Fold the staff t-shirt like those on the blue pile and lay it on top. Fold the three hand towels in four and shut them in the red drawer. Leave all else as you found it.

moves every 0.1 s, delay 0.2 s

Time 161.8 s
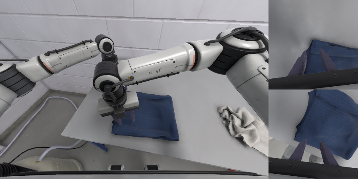C548 R492603294512599501598488518050e557526305 L481604344515599500597486521050e412544299 E500548

R482513499501511499500 L504512500501513497500
R485511499501509499500 L504510500501510498500
R489508499500507499500 L502507500501507498500
R492505499500505500500 L502505500501506499500
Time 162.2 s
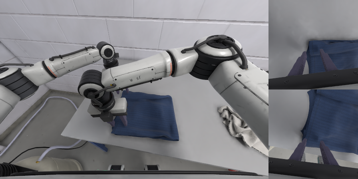C548 R483609294515599499599485499050e546529304 L483610344519598499598481499050e412547298 E500548

R496503500501503500500 L501503500
hold
R500500500
hold
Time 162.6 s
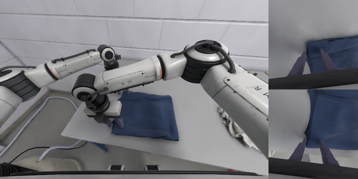C548 R479612293516599498598484490050e542531303 L484612344520598498597480491050e412549298 E500548

hold
R500502500 L500502500
R499505500500500501503 L499505501500500500503
R498508500 L499509502
R499510500 L499510502
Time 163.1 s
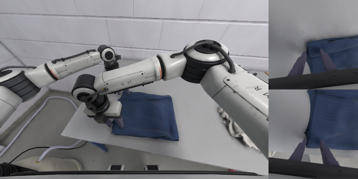C548 R479612293516599499598484490050e542531303 L484612344520598498597480491050e412549298 E500548

R499511500 L499510501500500501500
R498510500500500501500 L498510501
R498508500 L499508502
R499506500 L499506502
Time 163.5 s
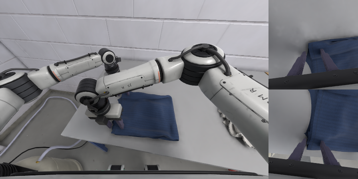C548 R479616293515599499598485490053e541533303 L484616345520598498598480491053e413551298 E500548

hold
hold
hold
hold
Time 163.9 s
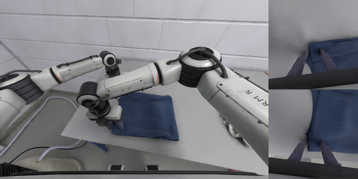C548 R478619293514599499598486490053e541535303 L483619345519598498598480491053e413552298 E500548

L500501500
R500501500
R501502500 L500502500
L500502500
R500501500 L500502500
R500501500 L501502500
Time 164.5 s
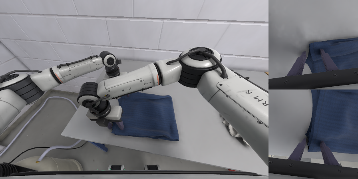C548 R478620293514599499599486490053e541535303 L483620345519598498598480491053e413552298 E500548

R500502500 L501502500
L500502500
R500501500 L500502500
R500501500 L500502500
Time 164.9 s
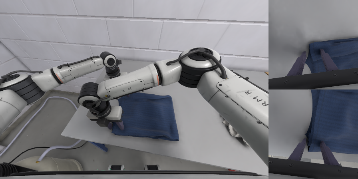C548 R478620293514599499599486490053e541535303 L483620345519598498598480491053e413552298 E500548

L500503500
R500501500
R501502500500500500494 L501503500500500500494
R502502500 L503503500
R504501500500500500488 L504503499500500500487
R505500500 L505502499
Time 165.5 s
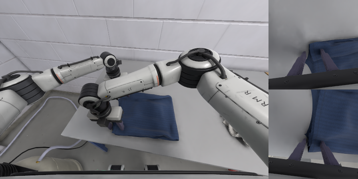C548 R479621293514599499598486490053e541535303 L484620346519598498598481491053e414553298 E500548

R504501500500500501490 L504501499500500500490
R504501500500500501490 L504502499500500500490
R503501500500500500493 L503503500500500501494
R504502500 L504502499
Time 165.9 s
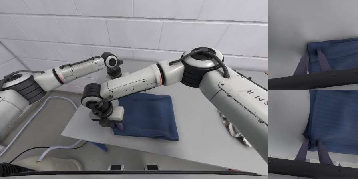C548 R480620293514599499599486490031e543535304 L486620345520598499598480491030e415553298 E500548

R504502500499500500493 L504503499499500500492
R505502500 L504503499
R504502499500500500490 L504503499500500501492
R504502499500500500491 L504503499
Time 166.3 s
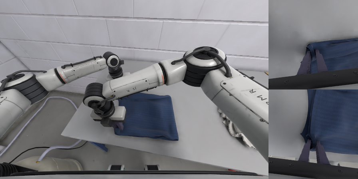C548 R482620293514599498599486491019e545535304 L487620345520598498598480491018e416553299 E500548

R505503500500500500496 L503503500500500501494
R505502500 L504503500
R505502500500500500495 L503503500500500500500
L503503500
